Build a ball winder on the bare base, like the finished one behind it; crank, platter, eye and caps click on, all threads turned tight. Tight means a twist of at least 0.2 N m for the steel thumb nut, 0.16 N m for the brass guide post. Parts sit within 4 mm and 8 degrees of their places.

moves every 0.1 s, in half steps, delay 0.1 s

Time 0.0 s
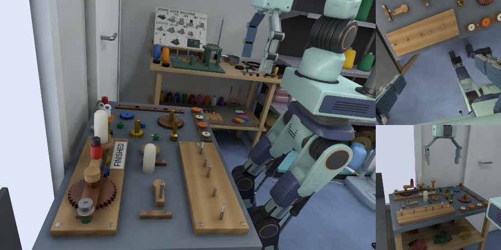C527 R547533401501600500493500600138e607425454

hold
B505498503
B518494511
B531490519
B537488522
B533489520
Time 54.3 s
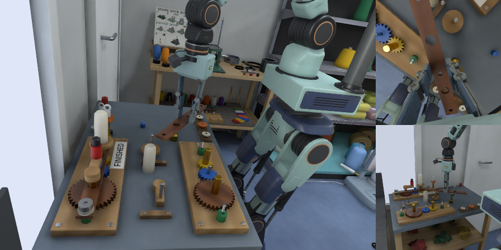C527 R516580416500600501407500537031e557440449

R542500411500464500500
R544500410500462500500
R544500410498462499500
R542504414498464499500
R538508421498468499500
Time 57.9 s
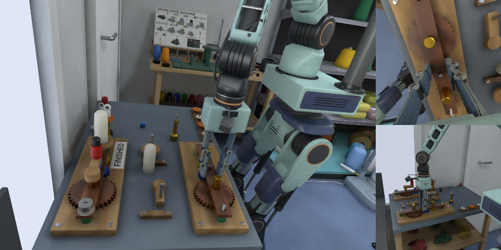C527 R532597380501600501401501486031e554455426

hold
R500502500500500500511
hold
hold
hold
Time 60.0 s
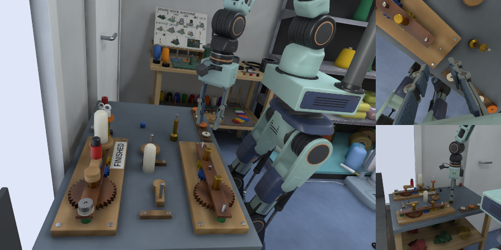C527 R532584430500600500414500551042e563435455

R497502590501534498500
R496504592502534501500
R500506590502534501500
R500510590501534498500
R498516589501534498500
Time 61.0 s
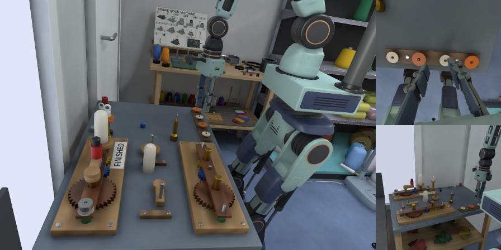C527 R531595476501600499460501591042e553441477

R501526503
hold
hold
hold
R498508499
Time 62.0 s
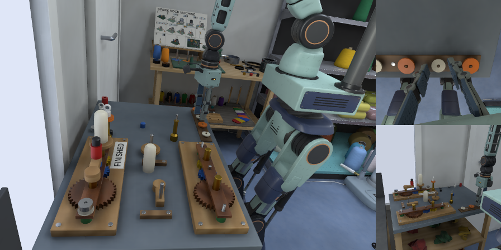C527 R531603478501600500461500592042e546446477

hold
R500500500500500500475
hold
hold
hold
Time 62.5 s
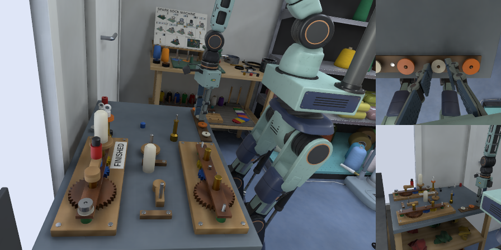C527 R531603478500600500461500592028e546446477

hold
hold
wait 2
R500474496
R501448487
R499442458
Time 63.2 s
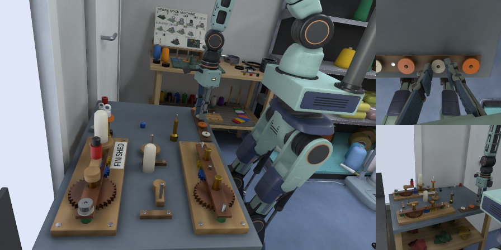C527 R531599477500600500461500592028e551442476

R497450429
R496464410501500498500
R498478407
R496486401
R496490399
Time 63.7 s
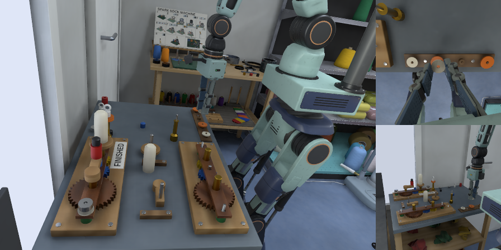C527 R530588456501600501461499592028e560436459

R497494400
R496496401
R497498400
R498500402
R497502408
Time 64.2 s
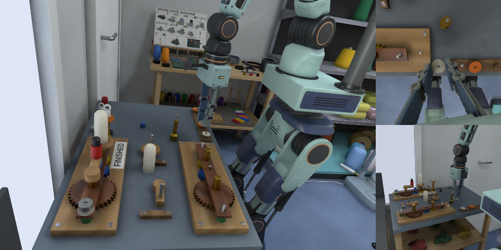C527 R529587429501600501461499592028e563438444

R497502416
R497508436
R498514460
R498510483
hold
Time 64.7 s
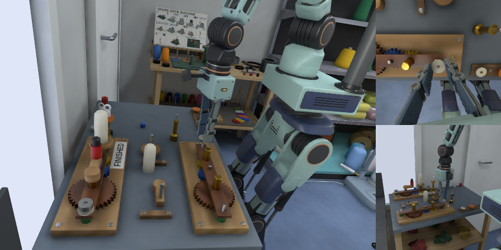C527 R528589411501600501461499592028e563442435

hold
R500500500
hold
R500502500
R500504500
R500508500
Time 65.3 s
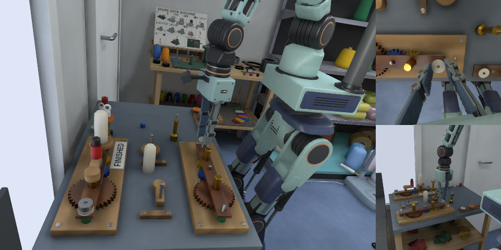C527 R528590411501600501461500592028e562443435

R500510500
R500510500
R500508500
R500508500
R500510500
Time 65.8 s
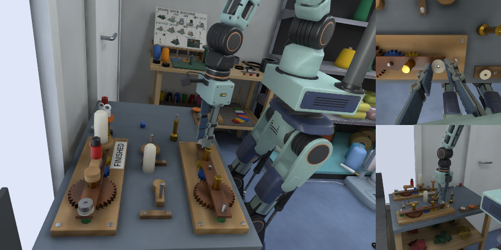C527 R528592411501600501461500592028e561444434

R500510500
R500510500
R500510500
R500508500
R500504500
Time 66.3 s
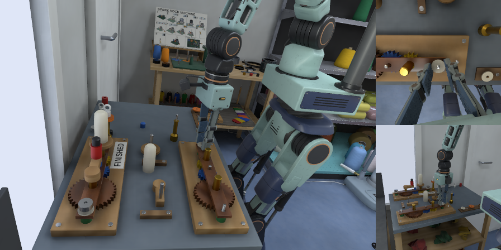C527 R528595411501600501461500592028e559446433

hold
hold
R500500500500500500512
hold
hold
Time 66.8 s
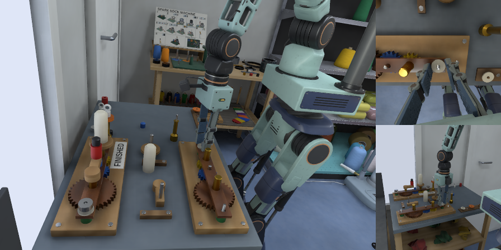C527 R528595411501600501461500592040e559446433

hold
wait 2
R501474507
R503452518500504500500
R511460553500512500500
R518486586500518500504
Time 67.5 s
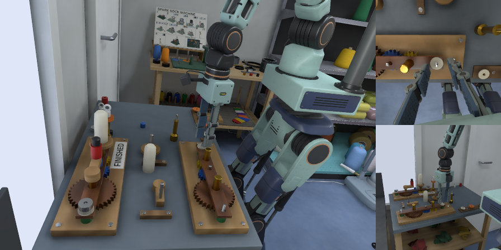C527 R529589414500600500463500593040e564440438

R519502600498522499500
R519510600500522500500
R518526593501520498500
R513538574501516498500
R507546548503510499500
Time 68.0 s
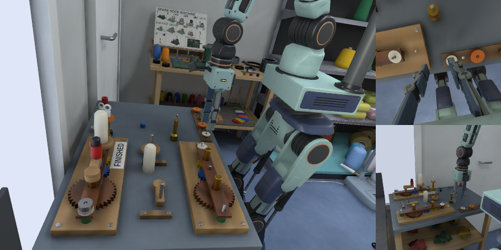C527 R534592440501600499482501598044e559439451

R506544522502506501500
R502524504
R502508501500500500500
hold
hold
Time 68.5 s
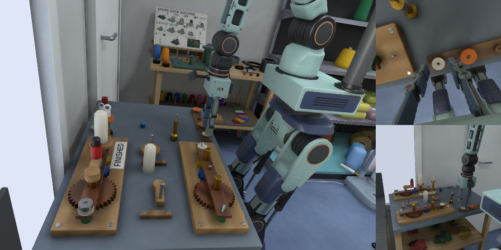C527 R535599445501600500486500599044e553443450

R498508499
R500518500
R500520500
R500514500
R500508500
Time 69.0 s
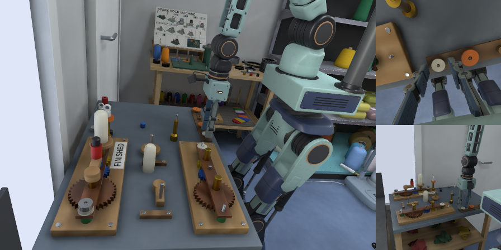C527 R535602444501600500486500599044e550446449

hold
hold
R500500500500500500473
hold
hold
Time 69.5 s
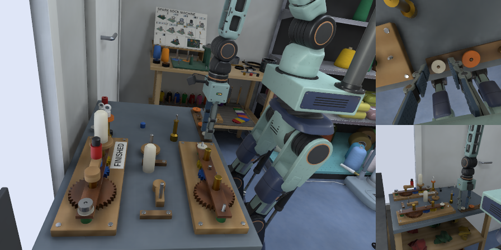C527 R535603444501600500486500599039e550446449

hold
hold
hold
hold
hold
R500470496
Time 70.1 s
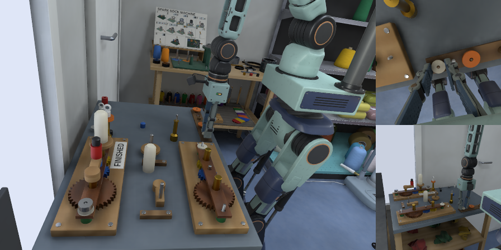C527 R535603444501600500486500599029e550446449

R499442486
R502436455
R502444423
R501458406
R501470397
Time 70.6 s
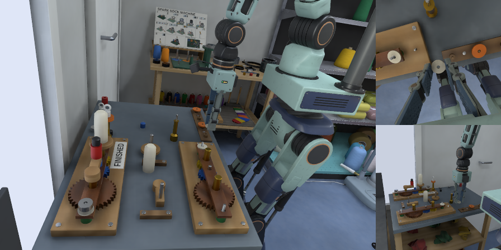C527 R535588430501600500486500599029e566437444

R502482395e533506443
R501488393500500500500e528512442
R502492391
R503494394
R501496393
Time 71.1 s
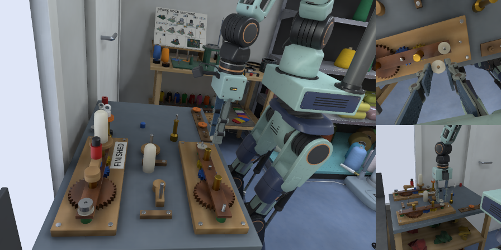C527 R536585400501600501486499599029e573441428

R500500394
R501500393
R501500393
R502500395
R502502395
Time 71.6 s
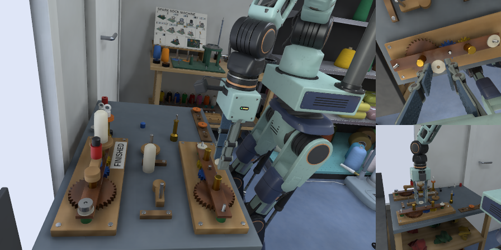C527 R536585371501600501486499599029e575450414

R501506397
R501510406
R501520434
R500528463
R500520484
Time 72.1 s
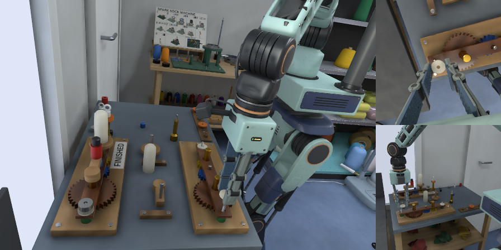C527 R536589350501600501486499599029e575462403

hold
hold
hold
hold
R500504500
R500506500
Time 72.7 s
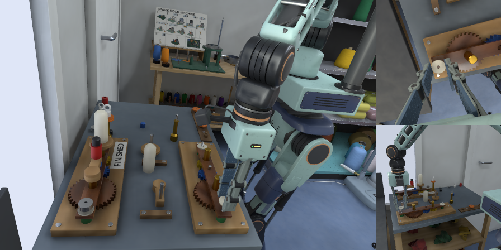C527 R536590349500600501486499599029e575463403

R500508500
R500508500
R500508500
R500510500
R500510500
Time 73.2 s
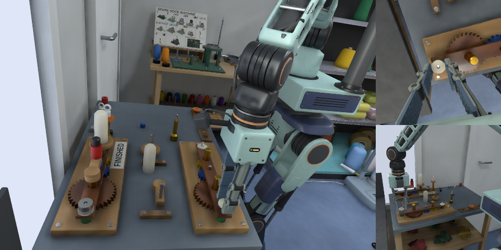C527 R536592349500600501486499599029e574464402

R500510500
R500508500
R500510500
R500510500
R500508500
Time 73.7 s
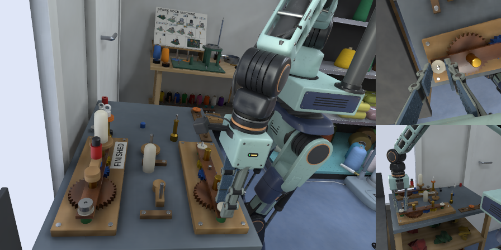C527 R536595349500600501486499599029e574466401

R500504500
hold
hold
hold
R502502501500500500511
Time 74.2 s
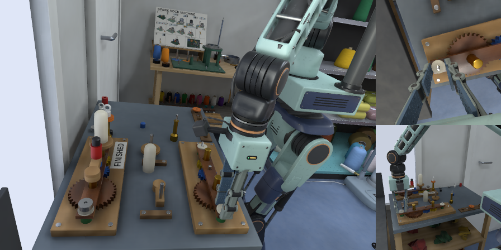C527 R536596349500600501486499599029e574466401

hold
hold
hold
hold
hold
R496474502
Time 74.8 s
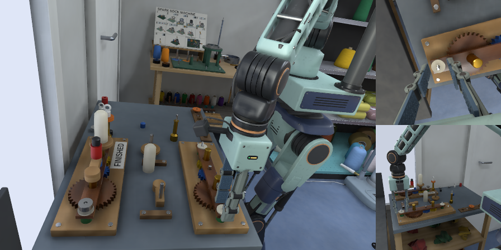C527 R536595349500600501486499599040e574466401

R491442508500496500500
R476422521500488500500
R460422535500482500500
R443434548500474500500
R434448559501468498500
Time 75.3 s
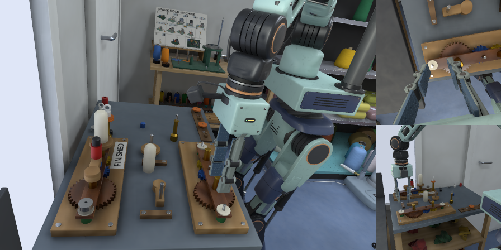C527 R528577356500600500472500596040e572455411

R427462564501466498500
R424472565500466500500
R425480568500466500500
R427486567500464500500
R424490565500464500500
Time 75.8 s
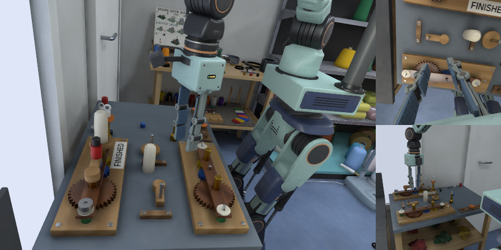C527 R508570375501600500442501582040e561451424

R425494563502464501500
R426498566502466501500
R426500566500464500500
R425500568500464500500
R426500566500466500500
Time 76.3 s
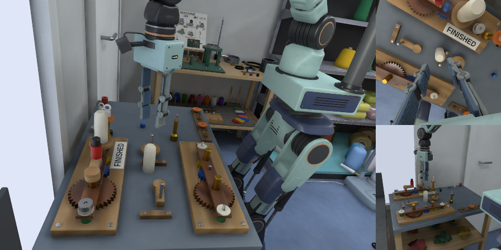C527 R487569392501600500418501557040e549454435

R425500568502464501500
R427500564499464502500
R426502566499466502500
R425504568500464500500
R427510564502464501500
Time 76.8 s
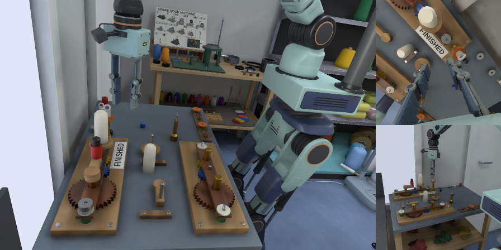C527 R466569411501600500404501526040e537462445

R427518564501466503500
R428530565499466502500
R429544563500466500500
R439562555500470500500
R450578543499476502500
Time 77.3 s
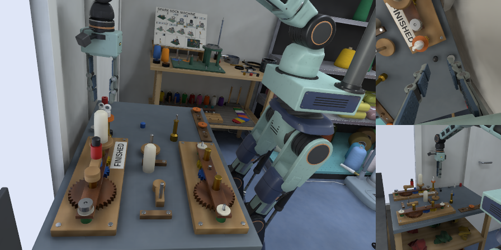C527 R447579428502600500400502495040e525480454

R465586529501484503500
R478588518501490503500
R489574507
R495552501
R498526499
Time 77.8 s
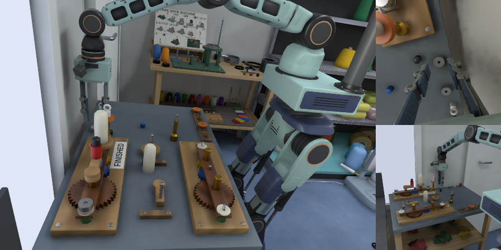C527 R442600433501600500401501486040e520497455

hold
R500500500
R500500500500498500500
hold
hold
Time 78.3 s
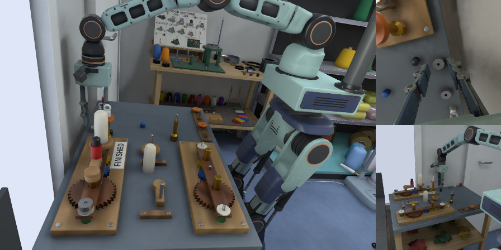C527 R442601433501600500401501485040e520498455

R500512500
R501522498
R501526498
R500520500
hold
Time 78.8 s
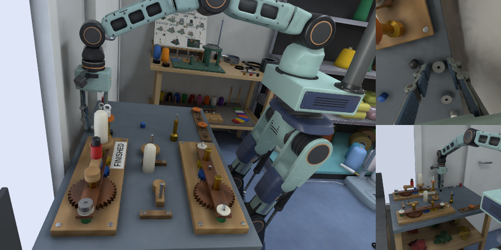C527 R442606432501600500401501485040e519502455

R500502500
R500500500500500500473
hold
hold
hold
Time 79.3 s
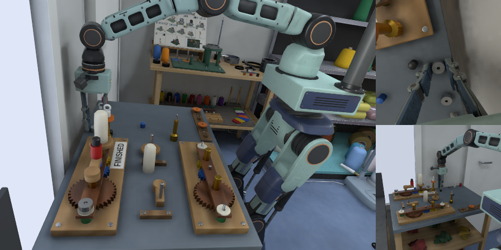C527 R442606432501600500401501485025e519502455

hold
hold
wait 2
R500472500
R503440499
R508412493
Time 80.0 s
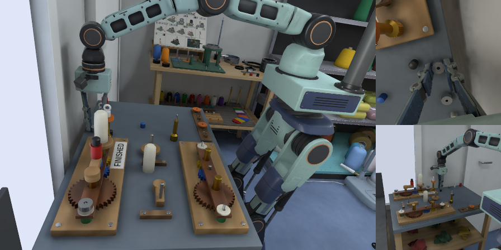C527 R442602432501600500401501485025e520497455

R517404487
R527404476
R539412464501498498500
R552422454
R560438447501496498500e542426475
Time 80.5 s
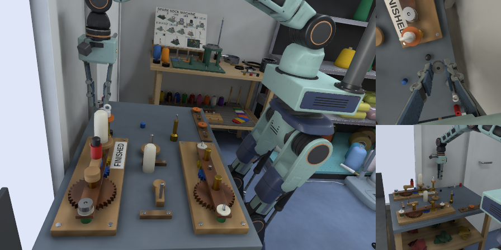C527 R449577426500600500401500484025e528474453

R567452439e544434472
R571464437500496500500
R574478434
R578486432499496497500
R576494431499494497500
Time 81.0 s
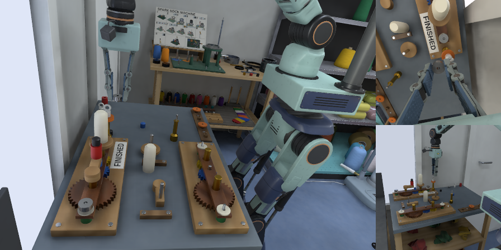C527 R469567409500600500402500481025e539458446

R577496429
R577498429500496500500
R578500432
R578500432500496500500
R579500430499494497500
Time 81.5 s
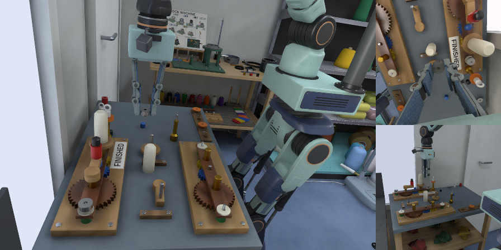C527 R490566390500600500403500478025e549452438

R577500429
R576502431500496500500
R578504432500496500500
R579506430500496500500
R575512432500496500500
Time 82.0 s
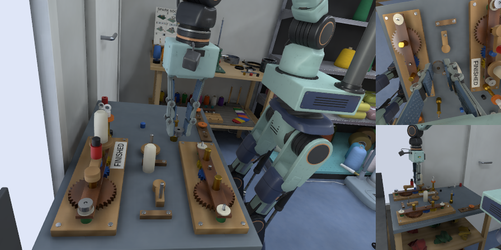C527 R512567370500600501404500473025e558450428

R578520432498496499500
R574532434498496499500
R570544438
R557560449500496500500
R542570462
